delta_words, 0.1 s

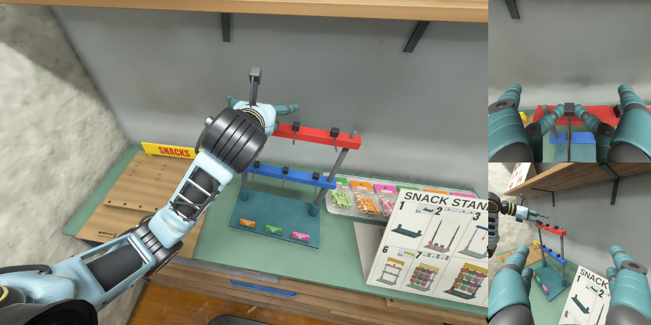R 420 280 131, -53 5 85, 85 0 53, 112, tips 19 -66 131, 19 66 131, -19 66 131, -19 -66 131. L 38 265 397, 23 39 89, 97 0 -25, 112, tips 19 75 127, 19 -75 127, -19 -14 132, -19 13 132. Base. Head 10 48. Camera 661, 0 74 67, 100 0 0

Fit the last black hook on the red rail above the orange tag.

R right 0 tipaway 0t500500499i500500499r500500500 L down 4i500500499m500515494r500485494
